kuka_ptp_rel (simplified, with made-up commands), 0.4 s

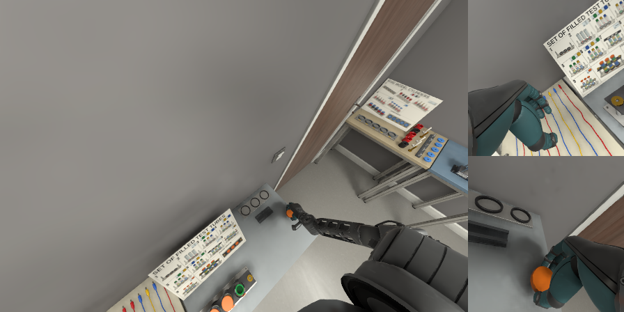R joints -26 43 -31 70 -51 -24 126, 202 -481 30, 0 0 -100, 87 -50 0, 44, tips 15 17 124, 24 76 125, 6 77 125, -10 40 64. L joints 3 87 -103 124 -61 -57 134, 85 368 243, 0 0 -100, -100 1 0, 35, tips 15 -22 124, 24 -72 125, 6 -72 125, -10 -40 66. Torso joints 705. Base. Camera 217 -43 1058, 45 -34 -83, -60 -80 0

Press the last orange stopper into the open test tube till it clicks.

R: PTP_REL {A1 -5.19, A2 2.46, A3 -2.78, A4 14.78, A5 5.23, A6 -10.27, A7 -7.26}
R: GRIP(28.7)
R: SET_thumb({thumb_x 0.3, thumb_y 1.5, thumb_z -1.1})
R: SET_index({index_x 0.2, index_y -2.6, index_z -0.8})
R: SET_middle({middle_x 0.8, middle_y -2.6, middle_z -0.9})
R: SET_ring({ring_x 0.0, ring_y 0.3, ring_z -4.0})
L: PTP_REL {A1 0.01, A2 0.07, A3 0.01, A4 0.02, A5 -0.01, A6 0.03, A7 0.02}
L: GRIP(35.1)
